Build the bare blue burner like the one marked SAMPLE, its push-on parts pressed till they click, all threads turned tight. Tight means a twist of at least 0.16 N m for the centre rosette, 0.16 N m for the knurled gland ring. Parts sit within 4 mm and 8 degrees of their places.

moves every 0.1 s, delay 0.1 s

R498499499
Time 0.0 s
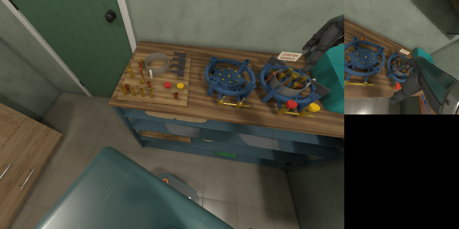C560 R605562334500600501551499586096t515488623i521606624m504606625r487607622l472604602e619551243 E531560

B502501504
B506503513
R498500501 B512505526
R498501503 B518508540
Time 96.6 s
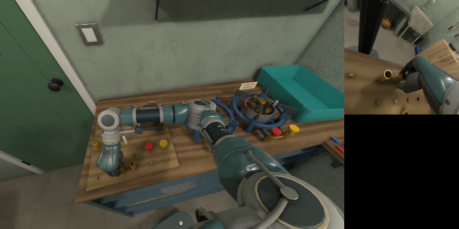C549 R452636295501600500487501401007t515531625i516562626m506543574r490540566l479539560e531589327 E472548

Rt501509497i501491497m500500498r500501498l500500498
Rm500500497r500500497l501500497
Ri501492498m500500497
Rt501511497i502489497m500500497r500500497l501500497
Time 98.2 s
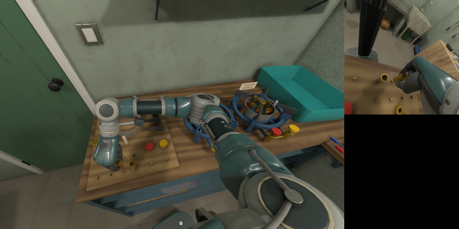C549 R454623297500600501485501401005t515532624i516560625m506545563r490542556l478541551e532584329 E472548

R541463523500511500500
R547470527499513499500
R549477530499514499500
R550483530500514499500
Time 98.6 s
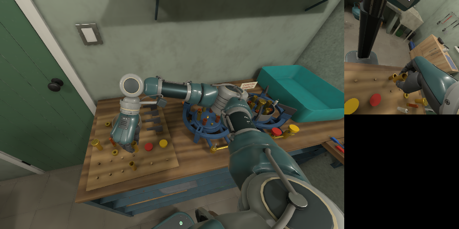C549 R472608308500600500468500405005t515532624i516560625m506545563r489543556l478542551e552576331 E472548

R552488531500514500500
R553491531500514500500e558485478
R554494531500515499500
R553496532500515499500
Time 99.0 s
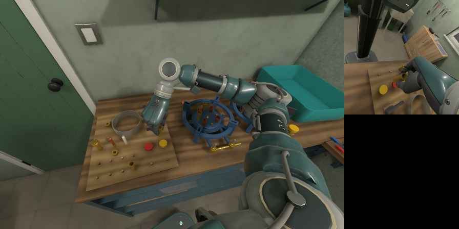C549 R495603322500600500448499414005t515532624i516560625m506545563r489543556l478542551e577570324 E472548

R553499532500515500500
R553500532500515500500
R553502532500514499500
R553505531500514499500
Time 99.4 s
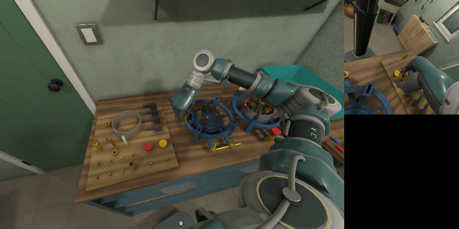C549 R518603337499600499430499429005t515532624i516560625m506545563r489543556l478542551e596565312 E472548

R553507531500515500500
R553509531500515500500
R552512531500514499500
R550515530500514499500
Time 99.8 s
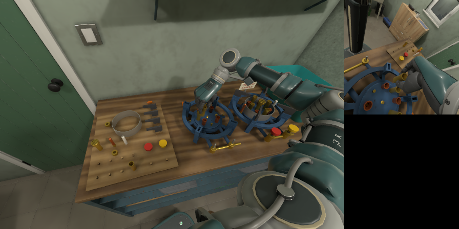C549 R542606351498600498416498446005t515532624i516560625m506545563r489543556l478542551e605561302 E472548

R546519527501513500500
R539522522501511500500
R525523514501507499500
R513520507500503499500
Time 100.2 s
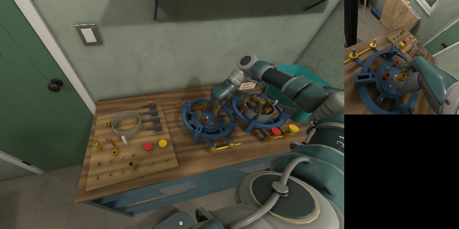C549 R561615363498600499407497462005t515532624i516560625m506545563r489543556l478542551e607560299 E472548

R504511502
R500503499
hold
hold
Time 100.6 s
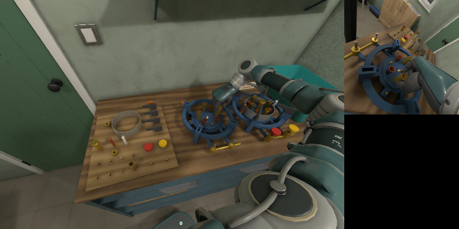C549 R563620364498600498407498463005t515532624i516560625m506545563r489543556l478542551e606561300 E472548

hold
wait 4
R499498499
hold
hold
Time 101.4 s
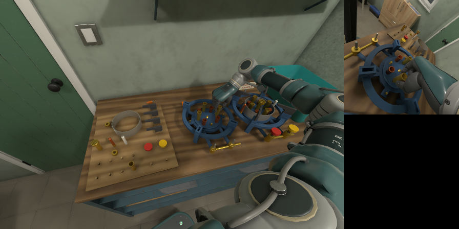C549 R563619364499600498407498463005t515532624i516560625m506545563r489543556l478542551e606561300 E472548

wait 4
R499500498501501499500
R498502498
R499504498
R499505498
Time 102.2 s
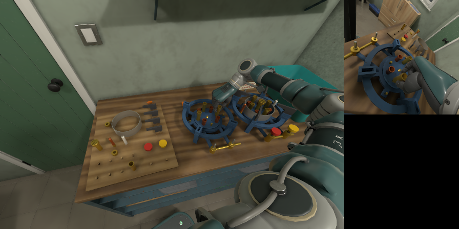C549 R562620364499600499407499464005t515532624i516560625m506545563r489543556l478542551e607561300 E472548

R499505499
R499505498
R499506498
R500508498
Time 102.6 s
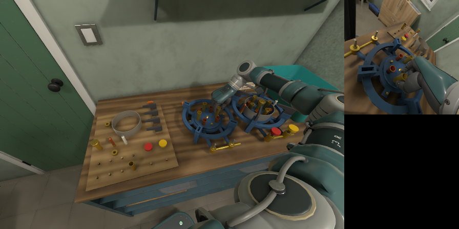C549 R562622364499600500407499464005t515532624i516560625m506545563r489543556l478542551e606562300 E472548

R500509499
R499508499
R499508498
hold
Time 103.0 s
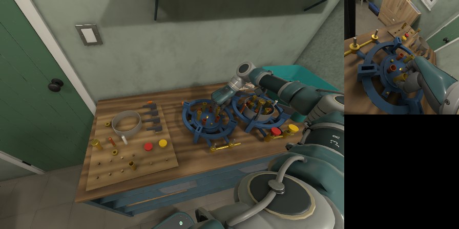C549 R562623365499600500407499464005t514532624i516559625m506545563r489543556l478542551e606562301 E472548

Rt505534485i506469485
hold
Rt504526490i505476490
R500504498t501509497i501491497
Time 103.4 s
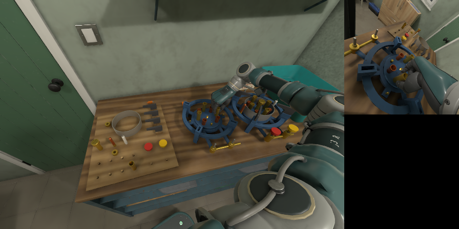C548 R562623365499600500407499464005t514532624i516560625m506545563r489543556l478542551e606562301 E472548

R500501498t500499500i500500499
R500497498t500499500i500501500
R500492498t500498500i500501500
R500485498t500498500i500501500
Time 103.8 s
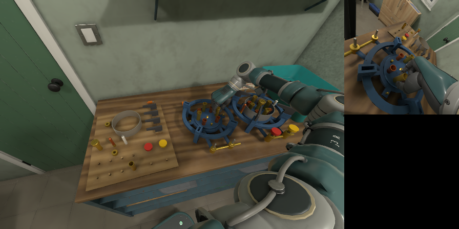C549 R562623364499600499407499464009t514530624i515562625m506545563r489543556l478542551e606562300 E472548

R499480498t501495500i500504500m500500502r500499501l500499501
R499478498i500506500m500501504r500499502l500500503
R500479498t501497500m500499507r500498506l500499504
R505485500m500499504r500499504l501498506
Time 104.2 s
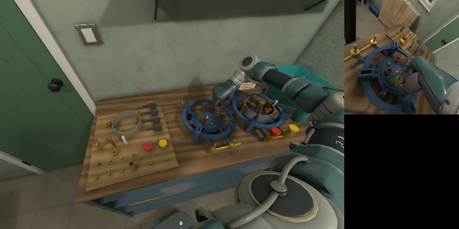C549 R562615364499600499407499464016t515525624i515567626m506545566r490542557l478542553e607560300 E472548

R509493502500500499500i499500500m500498505r501498504
R511499503m500499504r501498503l501500502
R510503503i500499500r500499503l501500502
R506506501t500501500m500500502r500500502
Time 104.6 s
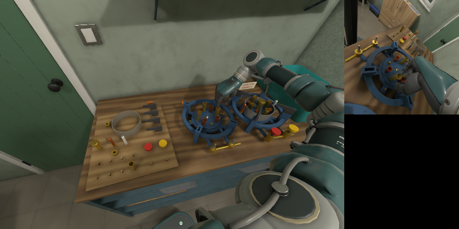C549 R566612365500600499407500464016t515525624i515568626m506543572r490539563l478540558e607560300 E472548

R502508499m500501502
R500511498r500501501l500499501
R500518498r500501501e499501502
R501523499r500501501e498501503
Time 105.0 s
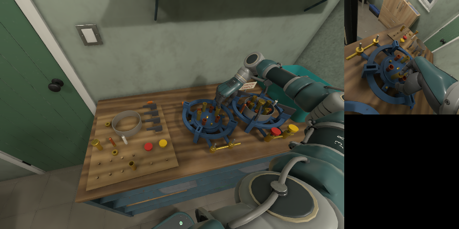C548 R568614366499600499407499464013t515526624i516564624m507544574r490540565l479539559e607561301 E472548

R501523501i499505501
R502523502i498506502r500500501
R503521502i498508503
R503515502i498509504
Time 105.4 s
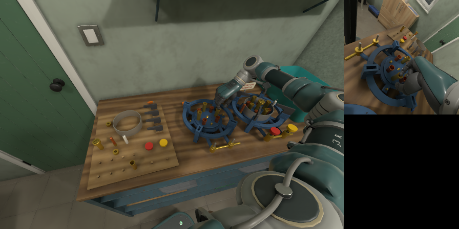C548 R568616367497600499407497464013t515526624i516563623m506544574r490540566l478539560e607561303 E472548

R503509502i498510504
R501499502501500496500
R499491501i498508502
R497490500
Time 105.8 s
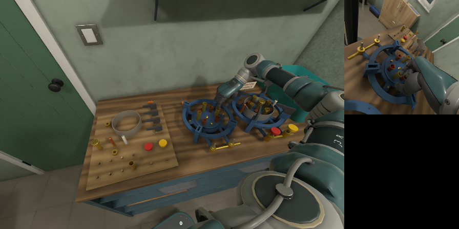C549 R568615366499600499407499464017t515526624i515571626m506544574r490540566l479539560e606560301 E472548

Ri500497499
Ri501495499
Ri501495499
hold
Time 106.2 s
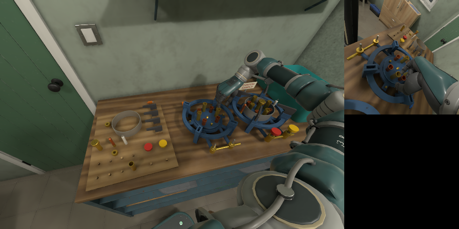C549 R568612366501600500407500464016t515526624i515570626m507544574r490540566l479539560e607560300 E472548

hold
hold
R500500498
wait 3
R491494494500499500500t500496500i500503500
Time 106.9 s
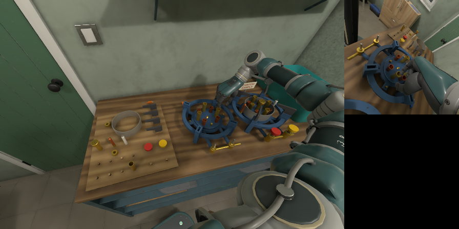C549 R568613366501600500407500464015t515526624i515568626m507544574r490540566l479539560e607559300 E472548

R482489488
R470489480500498500500
R460491473500497500500
R452495468500496500500
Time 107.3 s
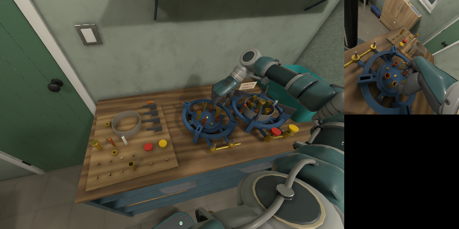C549 R558609360501600499408501462020t515522624i515571626m507544574r490540566l479539560e608558298 E472548

R448497466500496500500
R447499465500496501500
R447500465500496501500
R447502465500496501500
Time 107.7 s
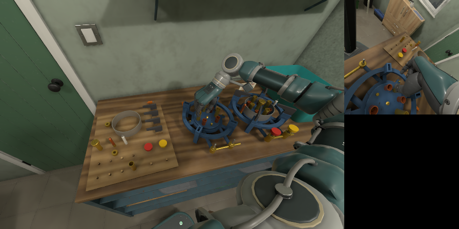C549 R536608346501600500410501456021t515522624i515571626m507544574r490540566l479539560e608558298 E472548

R447503465500496501500
R447503465500496500500e484510519
R447504465500496500500e480511522
R447505465500496501500e475514524
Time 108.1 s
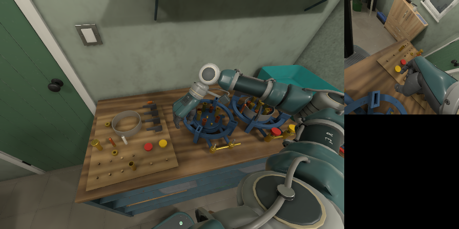C549 R513610331502600500413501451021t515522624i515571626m507544574r490540566l479539560e603562305 E472548

R447506465500496501500e471517525
R448507466500496501500e466516526
R448509466500496501500
R448511465500496500500
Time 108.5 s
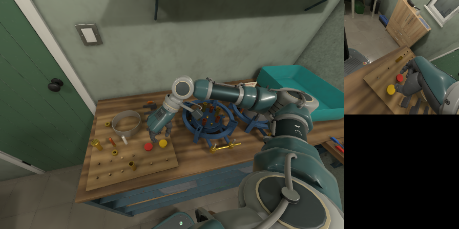C549 R490613316501600500416501445021t515522624i515571626m507544574r490540566l479539560e590569316 E472548

R449513466500496500500
R453515469500496501500
R461517473500497501500
R473517480500498501500
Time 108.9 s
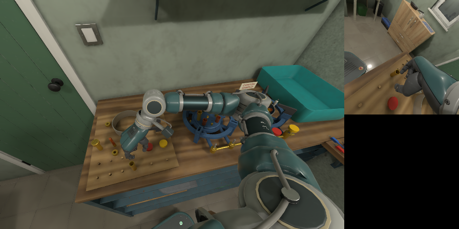C549 R469619303501600500420501440021t515522624i515571626m507544574r490540566l479539560e569578326 E472548

R484516488
R493510494
hold
R500500499
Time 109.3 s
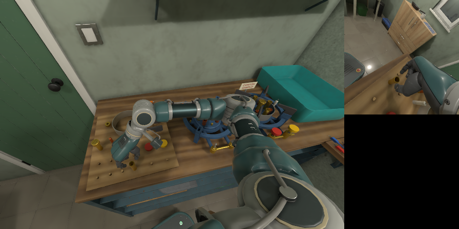C549 R463625298501600500421501439021t515522624i515571626m507544574r490540566l479539560e560583327 E472548

hold
hold
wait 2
R500513499t500506500i500494500
R500525499e501508496
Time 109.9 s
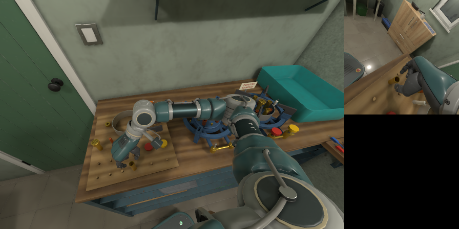C549 R463625298501600500421500439021t515522624i515571626m507544574r490540566l479539560e560583327 E472548

R500526499i500494500e501506497
R499521499t500504500i500494500e501507497
R499513499501499500500t500504500i501494500
R500504498t500504500i501493500
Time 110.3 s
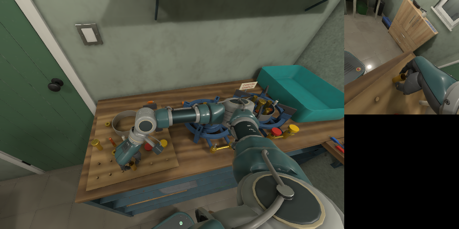C549 R463635299501600500421501439011t515528624i515564626m507544574r490540566l479539560e561586326 E472548

Rt500504500i500498499
Rt500503499i500495498
Rt500507498i501491497m500500498r500500497l501500498
Rm500500497
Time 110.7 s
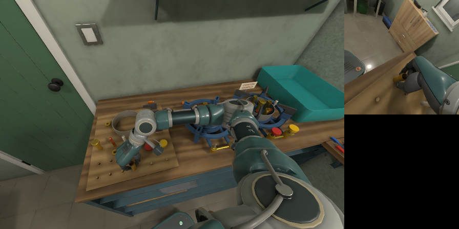C549 R463636299500600501421501439007t515530625i515561626m507544573r490540566l479539560e561587325 E472548

R500500499t501510497i502488496m500500497r500500497l501500497
Rt502520493i504479492m500500497r500500497l500500497
Rt504530487i506468485m500500497
Rt504532486i506467483m500500497r500500497l501500498
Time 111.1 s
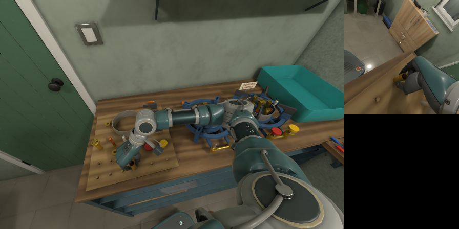C549 R463636299501600501421501439006t515532624i517560626m507544570r491540562l479539556e561587325 E472548

Rm500500497r500500497l501501498
R500497499m500500497l501501498
R500494499m500500497r499501497l500501498
R500489499t505531486m500500497l500501498
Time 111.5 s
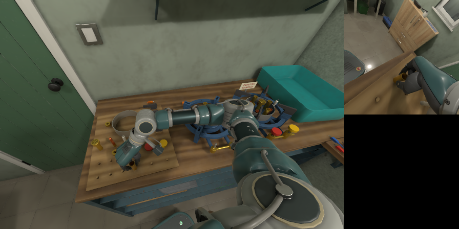C549 R464635299501600501421501439005t515532624i516560625m507544566r491540559l479540554e561587325 E472548

R501484500500501500500
R506479503500504500500
R514474506500508500500m500501499r500501499l500501499
R527471513500515500500
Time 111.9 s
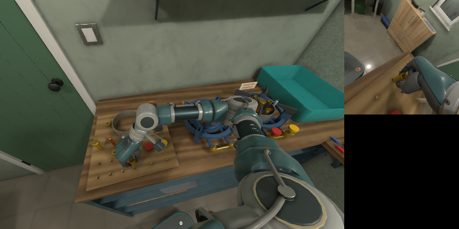C549 R466628300500600501419501442005t515532624i516560625m507544564r490541557l479541552e563584326 E472548

R538472520500521500500
R546475524500525500500r500502499
R549478525500527500500
R550481526499528500500
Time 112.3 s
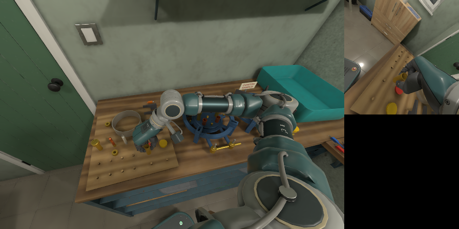C549 R483616309500600501404500472005t515532624i516560625m507545563r490542556l478542551e583574320 E472548

R550484527499528500500
R551486528500528499500
R551488528501528499500
R552490527501529500500
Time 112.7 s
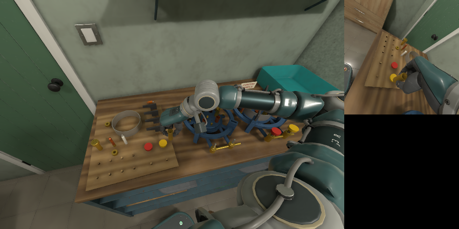C549 R505609322500600500401500514005t515532624i516560625m507545563r490543556l478542551e606561302 E472548

R553492528500529500500
R553495528500529500500e518476456
R552499528500529500500e514483461
R552503529501529500500e509483467
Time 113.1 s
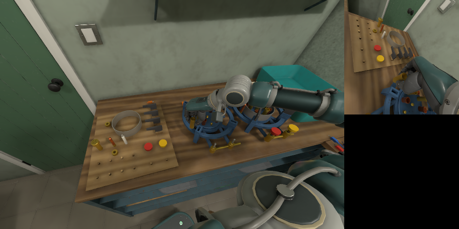C549 R528607335499600500417499556005t515532624i516560625m507545563r490543556l478542551e617548281 E472548

R551509527501528499500e506486474
R544516523500525499500
R535522519500520499500
R521525512501512499500
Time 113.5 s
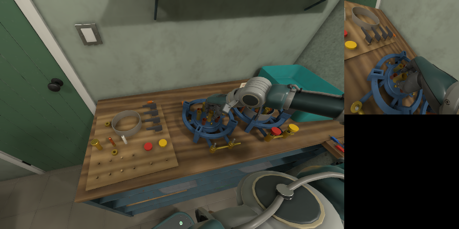C549 R549612347499600501445499584005t515532624i516560625m507545563r490543556l478542551e620542271 E472548

R509522505501505500500
R502512500500502500500
hold
hold
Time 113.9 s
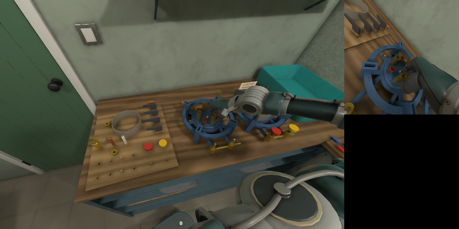C549 R554619349499600501452499588005t515532624i516560625m507545563r490543556l478542551e620542271 E472548

Rt506531486i506468484
R499500499
hold
hold
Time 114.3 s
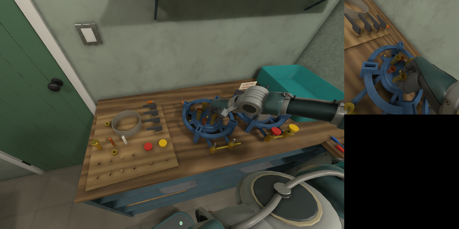C549 R554619349499600501452499588005t517532624i516560625m507545563r490543556l478542551e620542271 E472548

hold
R499501500
R500503500
R500504500
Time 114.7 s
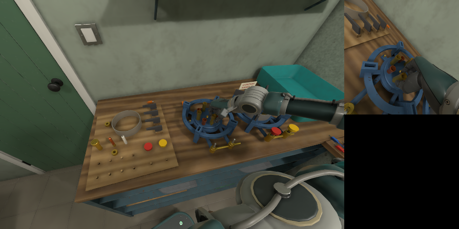C549 R554620349499600501452499588005t518532624i516560625m507545563r490543556l478542551e620543272 E472548

R499504499t501531486
R499505499
R499506499
R500507499500500500500
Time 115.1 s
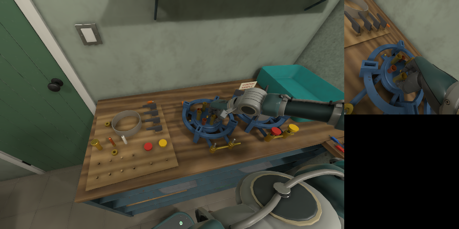C549 R554621350499600502452498588005t517532624i516560625m507545563r490543556l478542551e619543273 E472548

R500508499
R500510499
R499510499
hold
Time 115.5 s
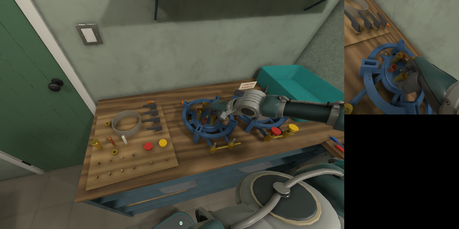C548 R554623350499600502452498588005t517533624i516560625m507545563r490543556l478542551e619543274 E472548

hold
hold
R499505499t500516495i503482494
R499502499t500501500i500499500
